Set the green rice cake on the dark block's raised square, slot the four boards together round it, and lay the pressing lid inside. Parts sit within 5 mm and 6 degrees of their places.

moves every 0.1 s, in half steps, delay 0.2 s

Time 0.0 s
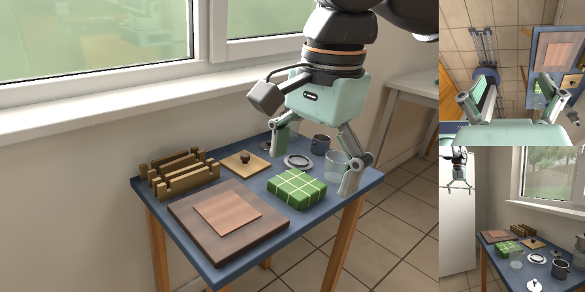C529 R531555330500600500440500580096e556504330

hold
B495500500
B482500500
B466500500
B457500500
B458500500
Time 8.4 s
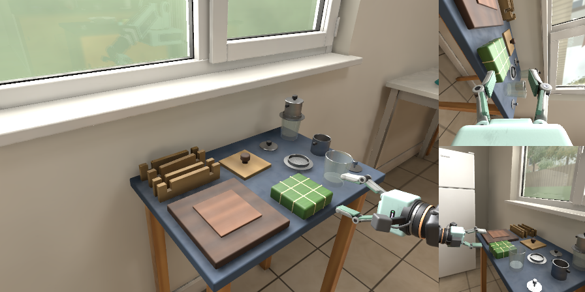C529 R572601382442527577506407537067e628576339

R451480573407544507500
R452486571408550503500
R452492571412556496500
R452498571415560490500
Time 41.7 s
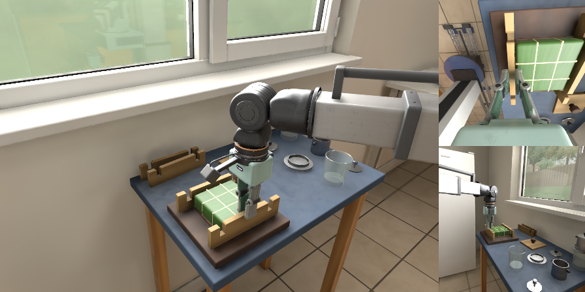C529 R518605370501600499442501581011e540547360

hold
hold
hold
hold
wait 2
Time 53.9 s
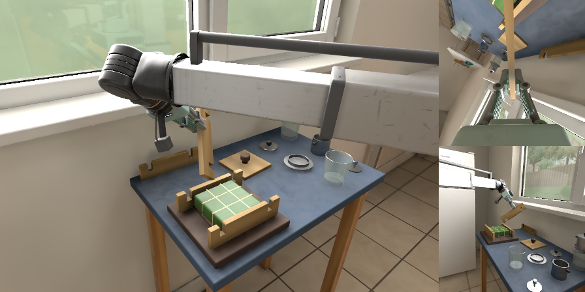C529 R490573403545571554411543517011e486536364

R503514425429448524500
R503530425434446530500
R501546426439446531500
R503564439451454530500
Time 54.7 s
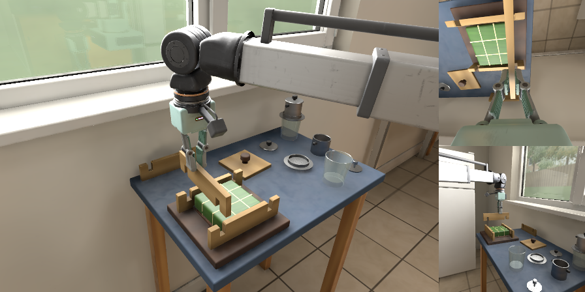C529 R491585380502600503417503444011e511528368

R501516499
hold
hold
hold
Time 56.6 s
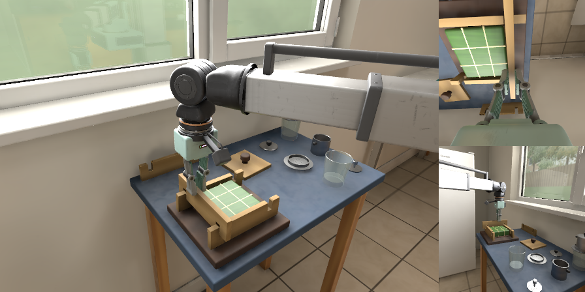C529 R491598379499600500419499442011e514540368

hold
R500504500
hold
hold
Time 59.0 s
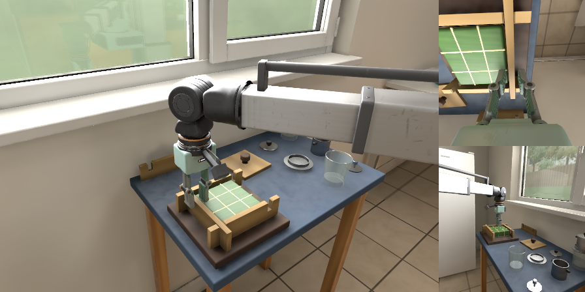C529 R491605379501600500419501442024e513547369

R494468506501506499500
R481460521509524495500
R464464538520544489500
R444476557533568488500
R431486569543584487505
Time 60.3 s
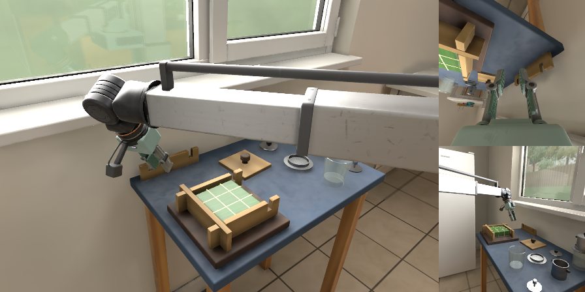C529 R465600405530585543413506548029e471550372

R452524546548542518500
R468522531532528513500
R484514515518514507500
R493506507508506503500
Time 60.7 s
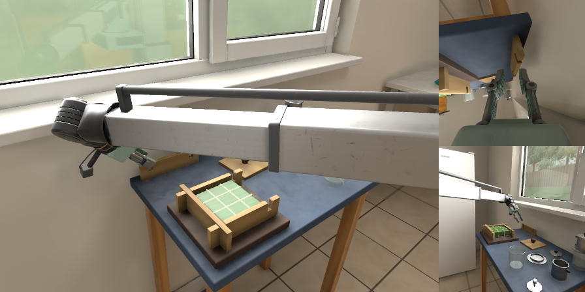C529 R453604417541570559438474574029e453562375

hold
hold
hold
R499514504
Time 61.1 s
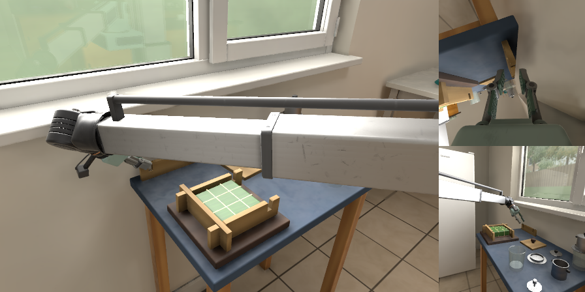C529 R451606419542566562444466575029e450565375

R496530507
R493540510
R491538511
R493530510
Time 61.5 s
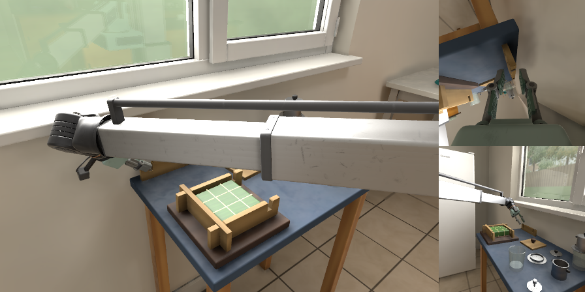C529 R451609420542566562444466575029e450567376

R494520506
R497512503
hold
hold
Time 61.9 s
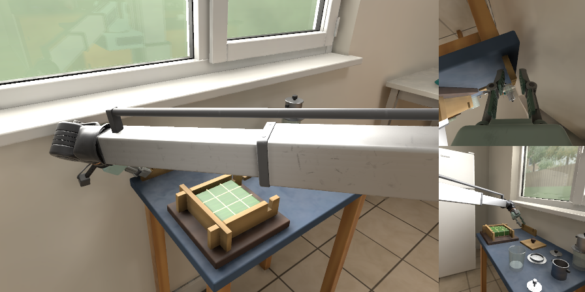C529 R449614421542566562444466575029e449572377

R500500500500500500471
hold
hold
hold
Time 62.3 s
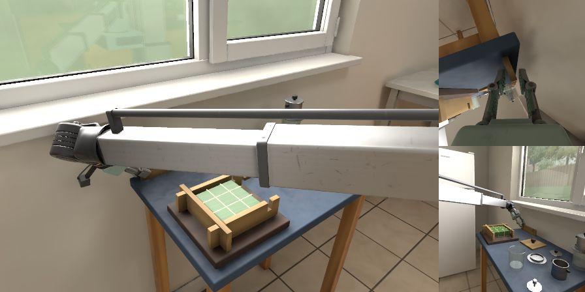C529 R449614421542566562444466575020e448573378

hold
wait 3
R506478494499500501500
R513454490494500503500
R528426492480496511500
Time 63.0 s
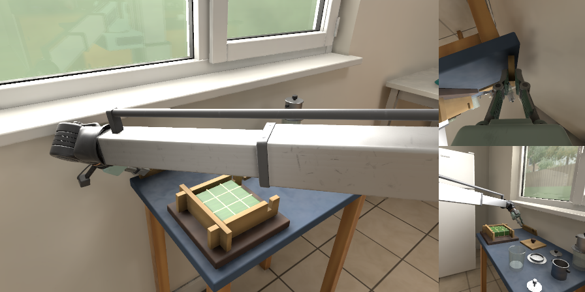C529 R449614421542566562444466575011e448573378

R541408499464492521500
R556396507447488532500
R565390513437484538500
R568392515431482544500
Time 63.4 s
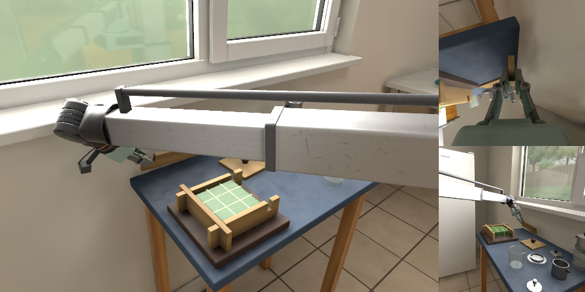C529 R453604420537575555444471578011e455559380

R566400517430480548500
R565408518430478551500
R563414520431478552500
R565424521434478553500
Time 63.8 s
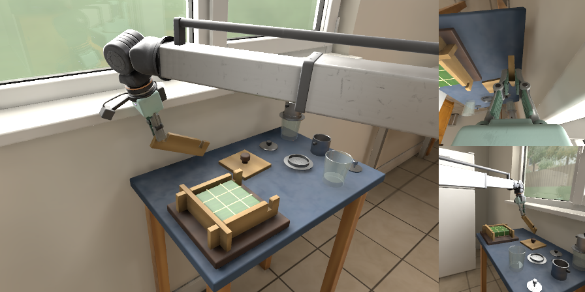C529 R464586422511597523441488580011e480531398

R565434521435480554500
R563450522438480557500
R560470522441482557500
R552504519451484550500
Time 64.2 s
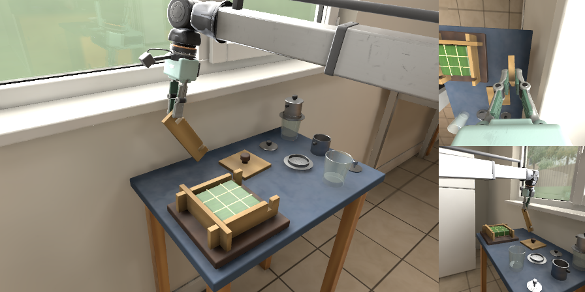C529 R476572426480596482433500574011e507519421

R539532515463488539500
R524548510476494524500
R513550504487498512500
R504534501
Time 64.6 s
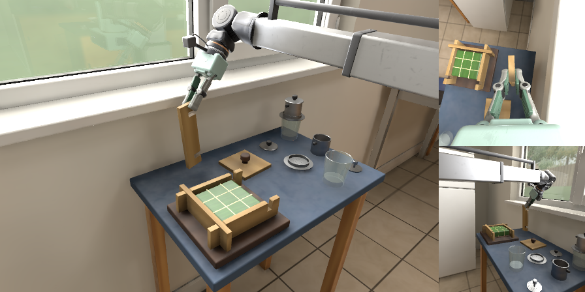C529 R485570429457576452426500567011e527528439

hold
R500504500
hold
hold
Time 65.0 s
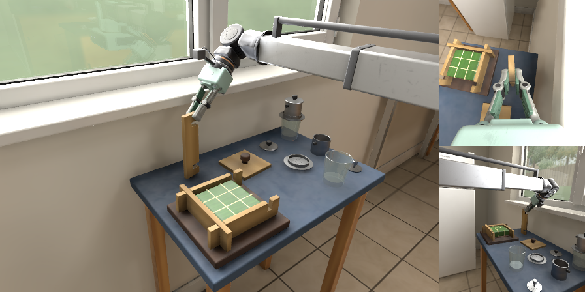C529 R487577430453570447425500566011e530537442

R499506499500502500500
R499512499500504500500
hold
R500506500500502500517
hold
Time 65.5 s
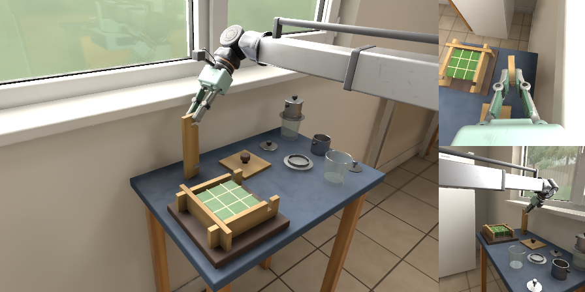C529 R486578430453571448426500567011e531538441

hold
hold
hold
hold
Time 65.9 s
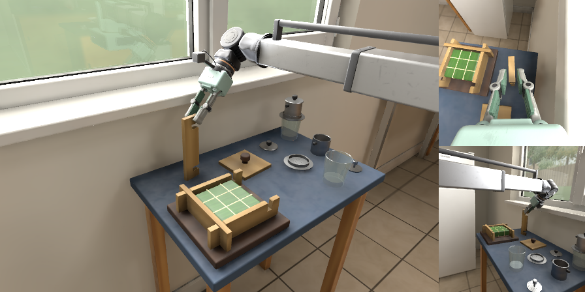C529 R486579430452571448426500568029e531538441

R499500499501500499500
R497502497514500489500
R493504493529498475500
R492504489545498460500
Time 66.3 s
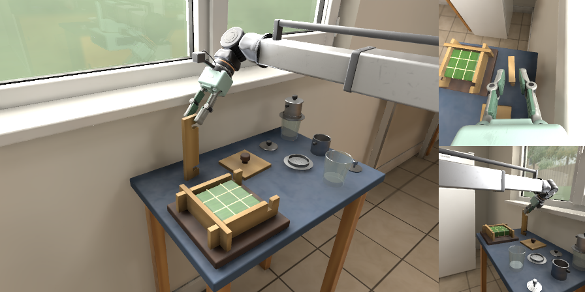C529 R486579430452571448426500568028e531538441

R489504488556498449500
R488506487563498442500
R488508487565498440500
R489510488566498439500
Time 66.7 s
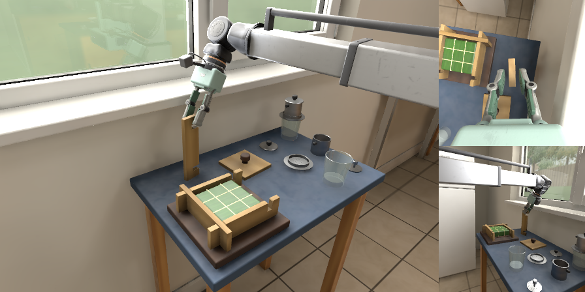C529 R485580428469589466425499567028e521530431

R492512489566500439500
R492518489566500439500
R490522490568500440500
R489524488568500440500
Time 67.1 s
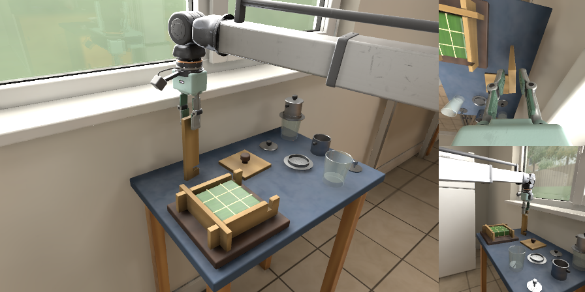C529 R483581426503600503425500566028e502526410

R489524488568500440500
R488526487568500440500
R488528487568500440500
R488530487568500440500
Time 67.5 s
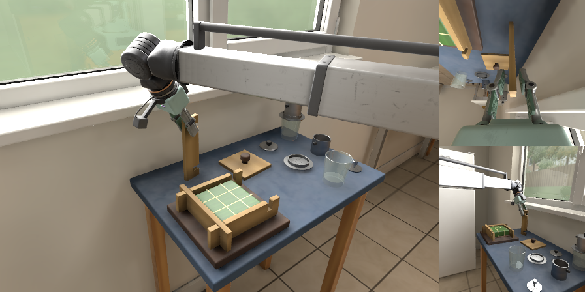C529 R482585424536584541425500566028e483538390

R489532486566500442500
R488532487563500445500
R486530486558500447500
R489526488546500458500
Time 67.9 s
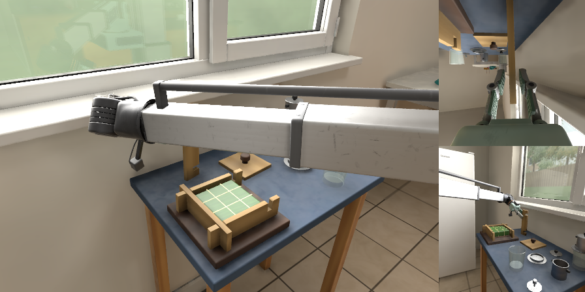C529 R480590422559544568425500566028e469562375

R492518491535500470500
R497510494520500483500
hold
hold
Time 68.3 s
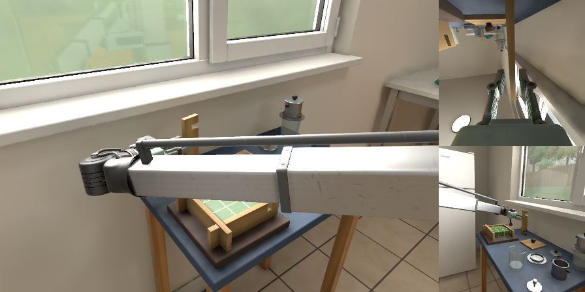C529 R478595420566505575425500566028e463586369

hold
hold
R500500503500502500500
R500498506500506500500
hold
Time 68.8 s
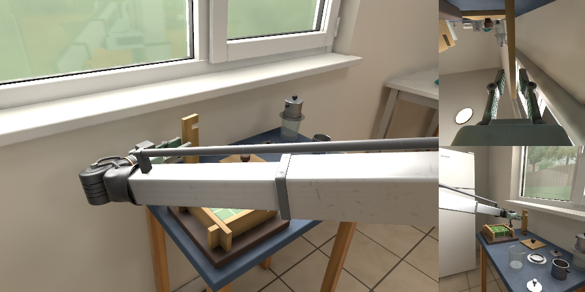C529 R478596419566500575425500566028e463590369

hold
hold
hold
R500500500500500500472
hold
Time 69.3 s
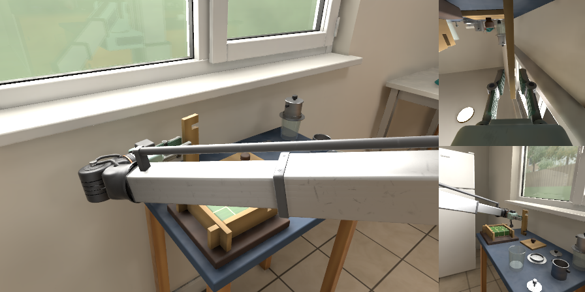C529 R478595420568500573427500568028e462589370

hold
hold
hold
hold
hold
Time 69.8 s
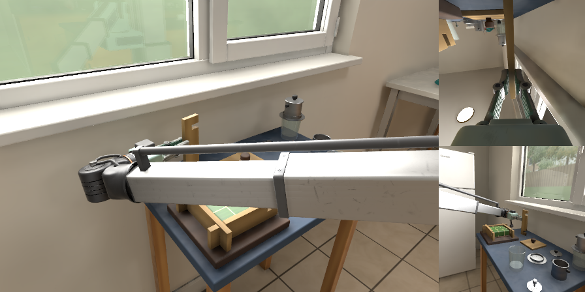C529 R478595420568500573427500568011e462589370

hold
R503476500496500499500
R509452497489500500500
R523428489469498502500
R539420482446496502500
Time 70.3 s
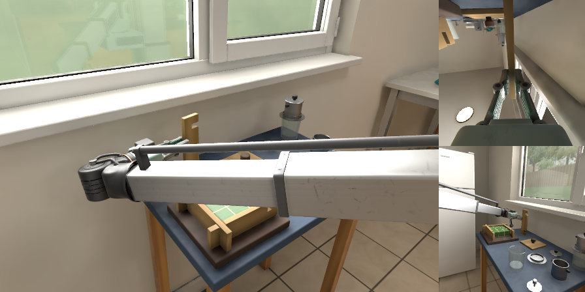C529 R478594420568501573427501568011e462589370

R553424474428490503500
R560436470418486504500
R563452467414478505500
R563462467412474507500
